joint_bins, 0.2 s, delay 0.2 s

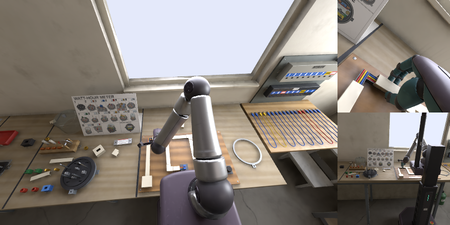R joints -3 63 37 126 39 -67 -32, 435 201 888, 18 0 -98, 98 2 18, 18, tips 14 28 124, 23 61 125, 6 61 125, -10 43 56, -22 42 51. Torso joints 793. Base. Head -4 51. Camera 19 149 1673, 63 -5 -77, -7 -100 0

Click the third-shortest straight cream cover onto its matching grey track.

130 127 128 123 138 142 118 9 128 128 128 128 128 128 128 128 128 128 128 128 128 128 128 128 128 128 128 128 128
